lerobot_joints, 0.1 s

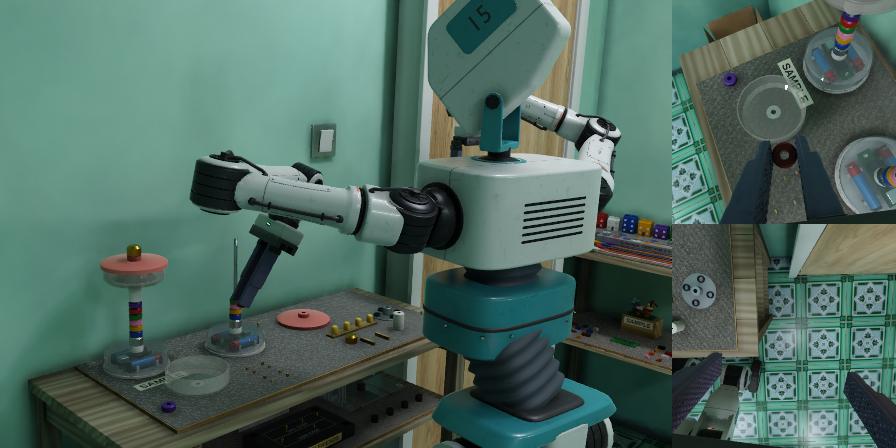R joints 122 58 -93 98 -70 111 -137, 420 -320 316, 0 0 -100, 0 -100 0, 128. L joints 112 62 -111 129 -98 108 -34, 366 371 165, 6 49 -87, 99 -13 0, 24. Torso joints 364. Base. Camera -855 1059 621, 78 -58 -21, -59 -81 3
{"right_j1.pos": 121.8, "right_j2.pos": 58.5, "right_j3.pos": -93.4, "right_j4.pos": 97.9, "right_j5.pos": -69.5, "right_j6.pos": 110.8, "right_j7.pos": -137.3, "right_grip.pos": 100, "left_j1.pos": 112.4, "left_j2.pos": 61.8, "left_j3.pos": -110.5, "left_j4.pos": 128.6, "left_j5.pos": -98.5, "left_j6.pos": 108.0, "left_j7.pos": -34.5, "left_grip.pos": 19, "t1.pos": 363.8, "forward.pos": 0.0, "left.pos": 0.0, "turn_left.pos": 0.0}

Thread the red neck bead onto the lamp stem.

{"right_j1.pos": 121.8, "right_j2.pos": 58.4, "right_j3.pos": -93.4, "right_j4.pos": 97.9, "right_j5.pos": -69.5, "right_j6.pos": 110.8, "right_j7.pos": -137.2, "right_grip.pos": 100, "left_j1.pos": 121.1, "left_j2.pos": 57.4, "left_j3.pos": -112.6, "left_j4.pos": 124.8, "left_j5.pos": -95.4, "left_j6.pos": 105.9, "left_j7.pos": -45.5, "left_grip.pos": 0, "t1.pos": 363.8, "forward.pos": -0.1, "left.pos": 0.0, "turn_left.pos": 0.0}
